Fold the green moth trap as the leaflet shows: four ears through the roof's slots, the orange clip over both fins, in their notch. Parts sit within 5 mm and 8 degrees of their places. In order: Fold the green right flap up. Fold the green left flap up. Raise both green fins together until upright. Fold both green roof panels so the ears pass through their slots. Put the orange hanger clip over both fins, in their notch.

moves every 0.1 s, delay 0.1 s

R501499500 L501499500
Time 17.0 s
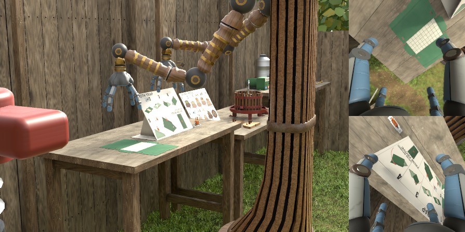C510 R486583991500600500455500411195t500390679i609500679m500609679r391500679e586519999 L429590854500600500545500589196t500610679i610500679m500390679r390500679e528554849

R501490500
R502476500
R502467500
R502465499
R501474499
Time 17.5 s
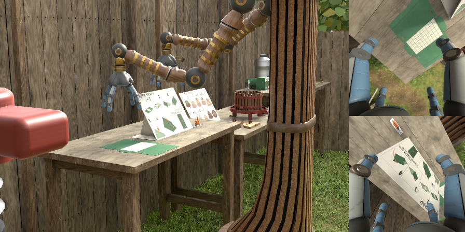C510 R486571991500600500455500411195t500390679i609500679m500609679r391500679e585515999 L429590854500600500545500589196t500610679i610500679m500390679r390500679e527554849

R500488500
R501498499
hold
hold
hold
hold
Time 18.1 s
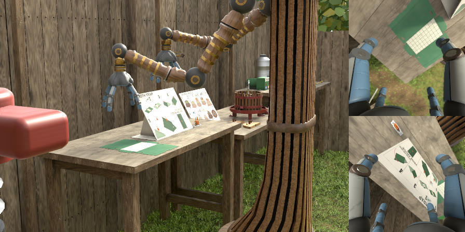C510 R486568991500600500455500411195t500390679i609500679m500609679r391500679e584513999 L429590854500600500545500589196t500610679i610500679m500390679r390500679e527554849

R503499499
hold
R502499500
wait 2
B500501500
B502507500
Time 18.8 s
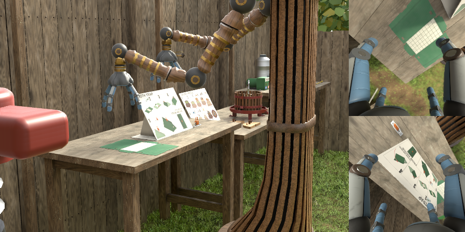C510 R486568990500600500455500411195t500390679i609500679m500609679r391500679e584514999 L429590854500600500545500589196t500610679i610500679m500390679r390500679e527554849

B506518500
B511531500
B514541501
B517549501
B518554501
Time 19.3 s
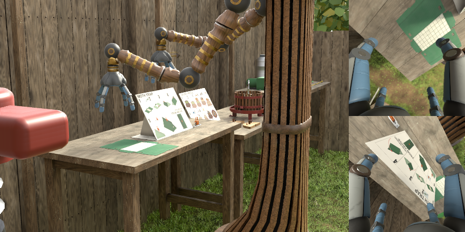C510 R473568977500600500455500411195t500390679i609500679m500609679r391500679e570513999 L416590841500600500545500589196t500610679i610500679m500390679r390500679e514554836

B519557501
B519555501
B518551500
B515545501
B512537501
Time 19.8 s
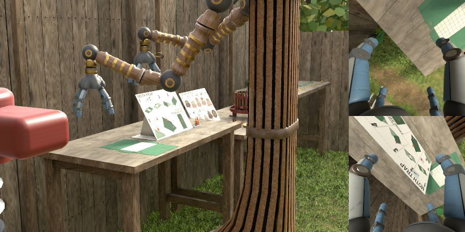C510 R450568955500600500455500410195t500390679i609500679m500609679r391500679e549514989 L393590818500600500545500589196t500610679i610500679m500390679r390500679e493554814

B509527501
B505515500
hold
hold
hold
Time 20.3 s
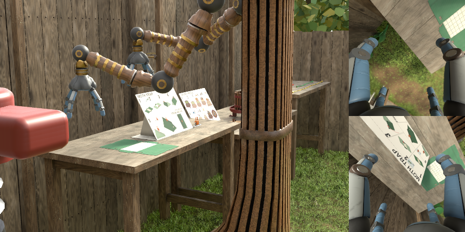C510 R445568949500600500456500410195t500390679i609500679m500609679r391500679e543514984 L389590813500600500545500590196t500610679i610500679m500390679r390500679e487554809

hold
hold
hold
hold
hold
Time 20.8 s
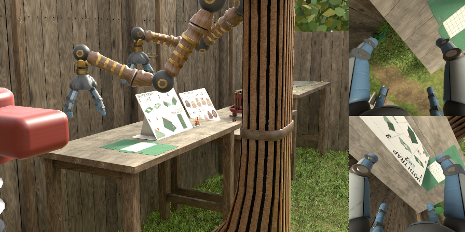C510 R445568949500600500456500410195t500390679i609500679m500609679r391500679e543514983 L388590812500600500544500590196t500610679i610500679m500390679r390500679e487554808

hold
hold
R516503494e508502504 L502499501
R531506487e519501511 L503500502
R540508484500501500500e525505511 L506500504500501500500e502499509
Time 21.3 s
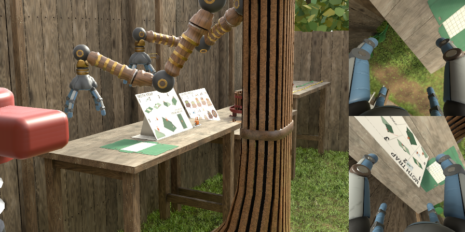C510 R451570947500600500455500410195t500390679i609500679m500609679r391500679e547514986 L389590813500600500545500590196t500610679i610500679m500390679r390500679e487554809

R542508484e526502512 L509501507e505500514
R545511484e527500513 L514504514e510503516
R547512485500501499500e530506510 L520506520500501500500e515506516
R547512486e532513504 L527509527e522509514
R544512488499501499500e532515501 L532512532500501500500
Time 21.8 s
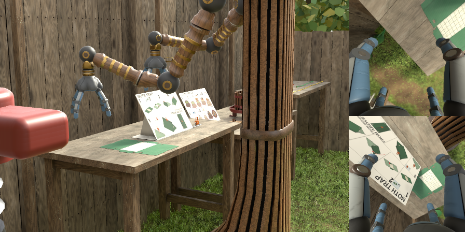C510 R475576939499600501454500411195t500390679i609500679m500609679r391500679e565518992 L397593822500600500546500589196t500610679i610500679m500390679r390500679e496558816

R537511491499501499500e528512501 L535514535500501500500
R530510494500501499500 L536516535500501500500
R523509497500501499500 L535517535500501500500
R519508498 L534517535
R517508499500501500500 L534518535500502499500
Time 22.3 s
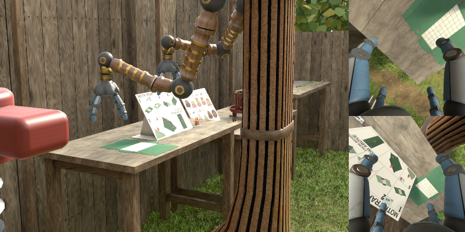C510 R491581937500600500452500412195t500390679i609500679m500609679r391500679e578523993 L416602842499600499547501588196t500610679i610500679m500390679r390500679e512564816

R515509500 L534520534
R513509500500501500500 L534521533
R513509499500501499500 L534522533501501500500
R512510499 L533523532
R512511499500501500500 L532526531501501500500
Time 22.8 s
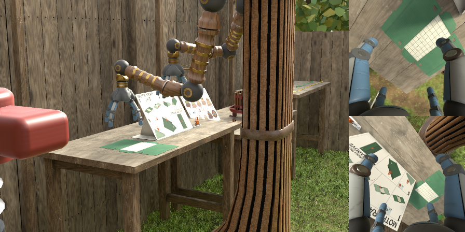C510 R498587938500600500451500413195t500390679i609500679m500609679r391500679e586526992 L433614862500600499549501587196t500610679i610500679m500390679r390500679e523568814

R512512498 L530528531
R514514496500501500500 L529531528501502499500
R517517494500501500500 L526534525
R519520491500501500500 L521537521501501500500
R520521489500501500500 L515537514
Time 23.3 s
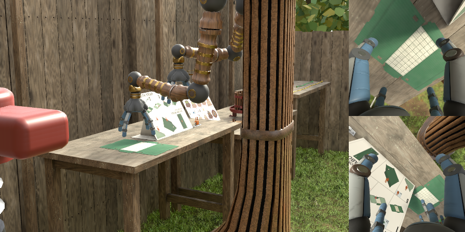C510 R506596936500600500449499414195t500390679i609500679m500609679r391500679e595529990 L448632878500600499551501586196t500610679i610500679m500390679r390500679e529569812

R520519487500501500500 L509533507501501500500
R513511491 L504520502
hold
hold
L500499498
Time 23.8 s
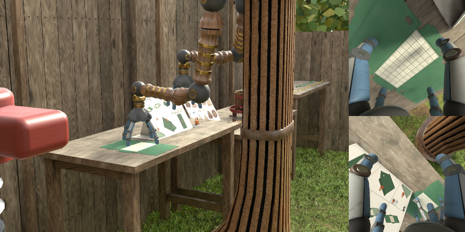C510 R512602933499600500448499415195t500390679i609500679m500609679r391500679e600531989 L450642880500600499552500585196t500610679i610500679m500390679r390500679e529569812

hold
hold
R500499498 L500498498
L500498497
hold
R500499498
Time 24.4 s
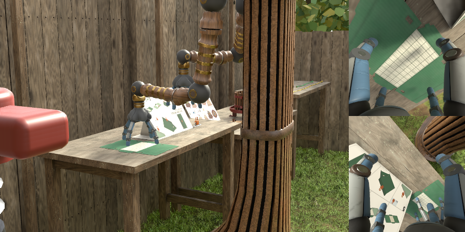C510 R512601933500600500448499415195t500390679i609500679m500609679r391500679e599531989 L450641879500600500552500585196t500610679i610500679m500390679r390500679e530569812

hold
hold
L500501499
L500503499
L500504499
L500505499
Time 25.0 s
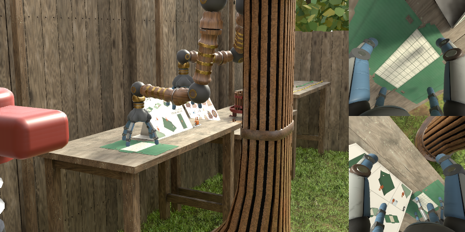C510 R511601933500600500448499415195t500390679i609500679m500609679r391500679e599531989 L450643879500600500552500585196t500610679i610500679m500390679r390500679e529569812

L500505499
L500505499501501501500
L500504499
L500504498500500500500
L500503499
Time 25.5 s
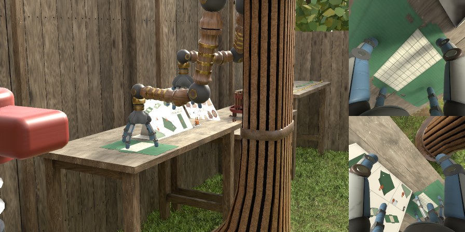C510 R511601933500600500448499415195t500390679i609500679m500609679r391500679e599531989 L449645879500600500553500585196t500610679i610500679m500390679r390500679e529569812

L500503499
L500503499
L500503499
L501503499
L501504499
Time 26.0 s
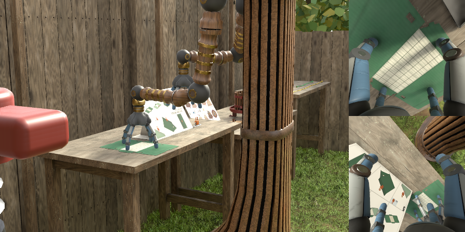C510 R511601933500600500448499415195t500390679i609500679m500609679r391500679e599531989 L449647880500600500552500585196t500610679i610500679m500390679r390500679e529569812

L501504498
L501504498
L500499499
L500499498
hold
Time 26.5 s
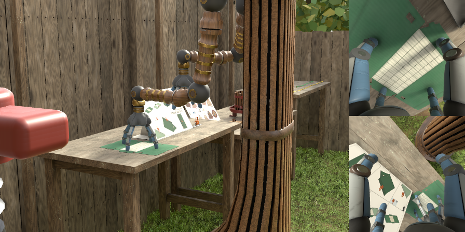C510 R511602933500600500448499415195t500390679i609500679m500609679r391500679e599531989 L449648880500600500552500585196t500610679i610500679m500390679r390500679e529569812

hold
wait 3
L501501498
L502502497
L507502491
L513501483
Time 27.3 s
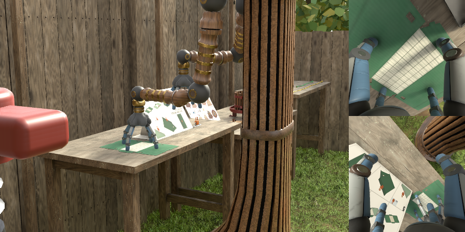C510 R511601933500600500448499415195t500390679i609500679m500609679r391500679e599531989 L450648879500600500552500585196t500610679i610500679m500390679r390500679e530569811

L516501479
L517501479t500499500r501500500
L516502479i498500500
L514501481t500499501i498500501
L509499488
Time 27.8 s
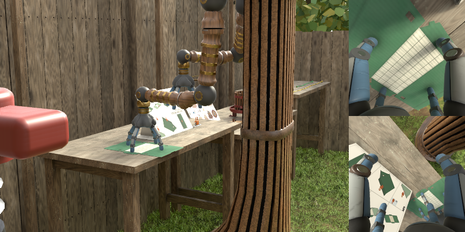C510 R511601933500600500448499415195t500390679i609500679m500609679r391500679e599531989 L458648869500600500552500585196t500610678i610500678m500390679r390500678e538571800

L503497495m499501501
L498488494t500499500m499501500
L494478489i501500500
L492469484t500500499r499500500
L491464483t500501500m501499500
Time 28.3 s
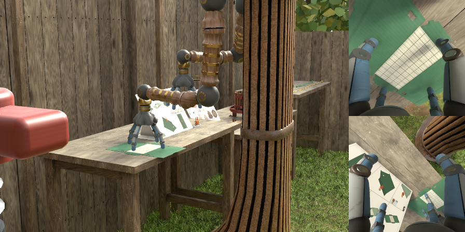C510 R511601933500600499448499415195t500390679i609500679m500609679r391500679e599531989 L458641864500600500553500585196t500609679i610500679m499391679r391500679e539571798

L491465484t500501500
L492471487
L495483492r501500500
hold
hold
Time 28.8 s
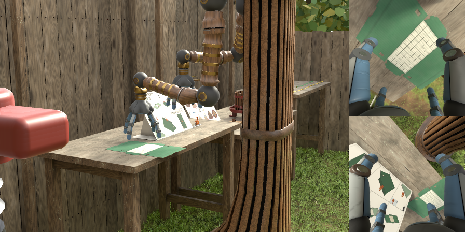C510 R511601933500600500448499415195t500390679i609500679m500609679r391500679e599531989 L454627858500600500553500585196t500610679i610500679m500390679r390500679e539571798

hold
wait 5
Li502500499r497500499
Li511500495r489500496
L501500499i524500487r480500491
Li529500483r475500486
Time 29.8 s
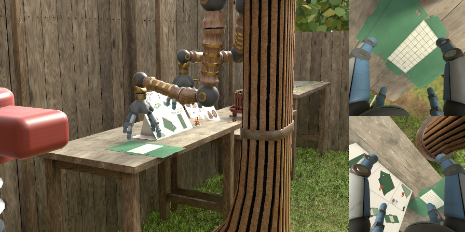C510 R511601933500600500448499415195t500390679i609500679m500609679r391500679e599531989 L454627858500600500552500585196t500610679i617500676m500390679r383500676e539571798

Li520500487r482500489
Li513500490r485500490
Li507500494r490500492
Lr493500494
hold
